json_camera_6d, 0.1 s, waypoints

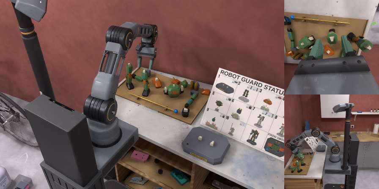R 16 -154 1642, -11 97 20, -95 -16 25, 53. Base. Camera 1121, -4 -77 -64
{"arm": {"position": [0.016, -0.154, 1.642], "rotation": [-0.279, 0.163, -0.946, -0.953, -0.164, 0.253], "gripper": 0.053}, "base": [0.000, 0.000, 0.000]}

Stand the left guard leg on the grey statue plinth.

{"arm": {"position": [0.016, -0.133, 1.650], "rotation": [-0.279, 0.162, -0.946, -0.953, -0.164, 0.253], "gripper": 0.053}, "base": [0.000, 0.000, 0.000]}
